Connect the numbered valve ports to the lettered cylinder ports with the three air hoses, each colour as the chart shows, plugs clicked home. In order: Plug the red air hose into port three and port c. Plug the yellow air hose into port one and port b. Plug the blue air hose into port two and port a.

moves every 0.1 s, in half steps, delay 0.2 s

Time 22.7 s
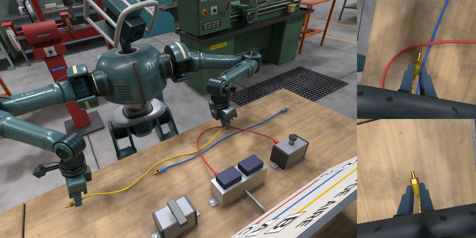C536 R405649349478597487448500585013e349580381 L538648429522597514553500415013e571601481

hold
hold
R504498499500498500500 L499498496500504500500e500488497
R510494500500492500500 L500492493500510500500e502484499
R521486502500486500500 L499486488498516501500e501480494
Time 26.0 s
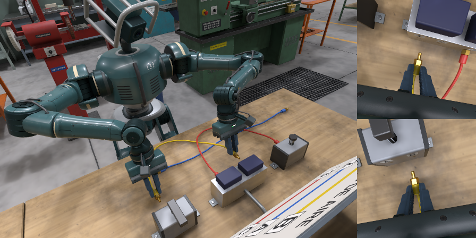C536 R469647350513597477412501452013e388579369 L537645388513597478414500450013e567595465

R500502500
hold
hold
hold
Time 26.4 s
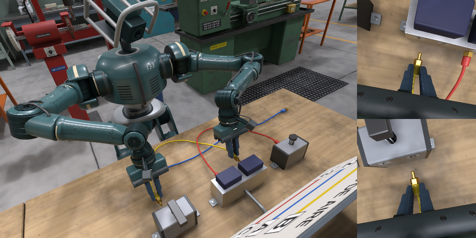C536 R469649349513597477413500451013e389580368 L537647387512597477413500451013e567596465

R501500494 L506500498
R500502487 L512500493
R500502480 L519500488
R502502473 L521500484
R506502475 L520500480
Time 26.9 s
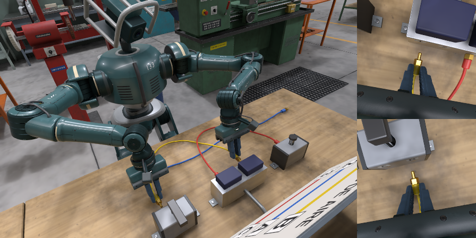C536 R469649347513597478413500451013e389581368 L539647386512597477413499451013e567596465

R510502477 L517500480
R512500479e518494501 L513500480
R513498480e518496501 L512500479
R515500476 L514500475499498498500
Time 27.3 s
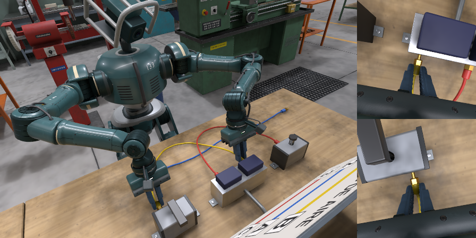C536 R470650342512597478413500451013e391582368 L543647382512597478413500451013e567596463

R515500474 L514500475
R515500474 L515498474
hold
R509498488 L508498487
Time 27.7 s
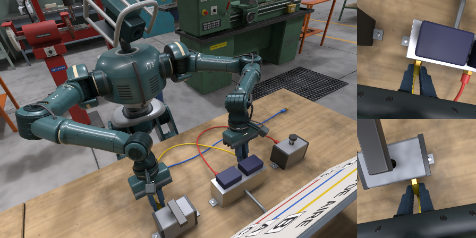C536 R472650340511597479413500451014e394582368 L544647380512597480413500451013e565596460

R505498494 L504500495
R502498499 L502500499
R500498503 L500500503
R500498503 L500500503
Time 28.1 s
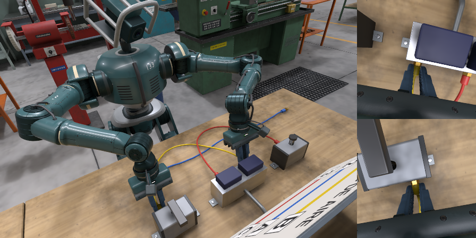C536 R472650340511597479413500451013e394582368 L544647380512597479413500451013e566596460

hold
L500500503
hold
R500498503500500500517 L500500503500500500517
hold
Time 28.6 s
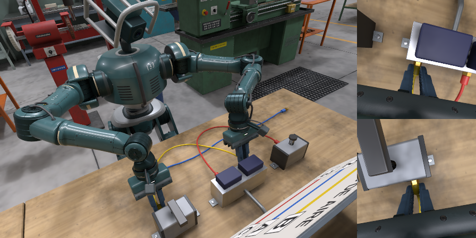C536 R472650340512597478413500451013e393582368 L544647380513597477413500451013e566597461

hold
hold
R500498500 L498498501
R498492501 L498492501
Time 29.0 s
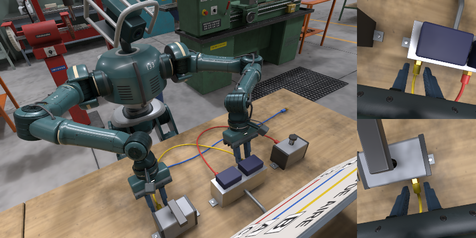C536 R472650340512597478413500451030e393582368 L544647380513597477413500451030e566597462

R498484504 L498484504
R494472509500504500500 L494472509500496500500
R490460517500508500500 L493458518500490500500
R486452525500516500500 L494450529500482500500
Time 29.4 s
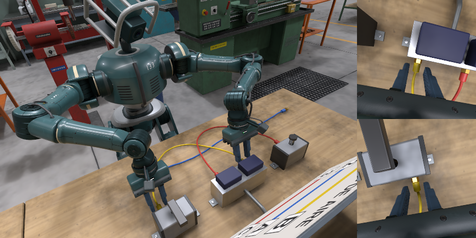C536 R471647341512597478412500452030e393581368 L544645381513597478413500450030e566596462

R484450532500526500500 L503450540500476500500
R488460534500532500500 L517464550500470500500e510480533
R494474535501536502500 L531478559501464502500e513484548
R498490534501536502500 L549490566503464500500
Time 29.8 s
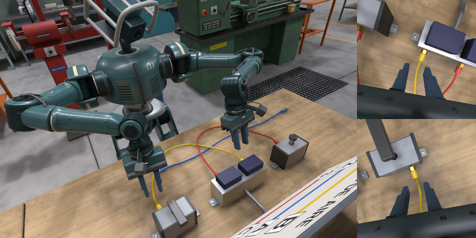C536 R468637347509597476406500466030e390575370 L544634388516596479422500438030e567592465

R502500533500536500500 L561500569503464500500
R504502532500538500500 L566506568500462500500
R503502530500538500500 L564506569500464500500
R501502532500536500500e523484508 L564504569500464500500
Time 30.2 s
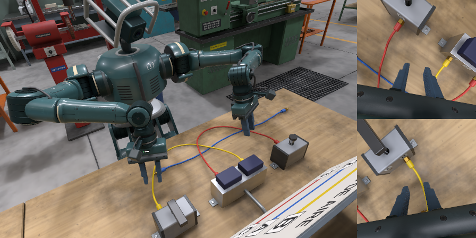C536 R468635354502597474400500493030e393571371 L555633403521597485443500418030e571591478

R502502533500536500500 L565504567502464499500
R504504532500536500500 L563506568502464499500
R504504532500536500500 L563506568500464500500
R503504535502538499500 L564504569500462500500
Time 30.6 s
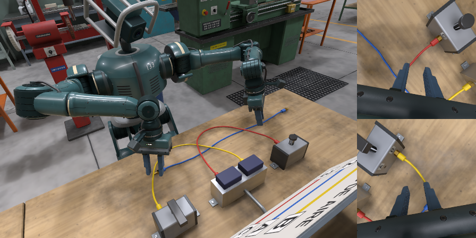C536 R469635361494597474402500522030e398568373 L570634418524597492467500405030e572593493

R503504535500538500500 L565506571500462500500
R502506533500536500500 L564510569500464500500
R504510532500536500500 L564512569502464499500
R502516533502538499500 L564514569502462499500
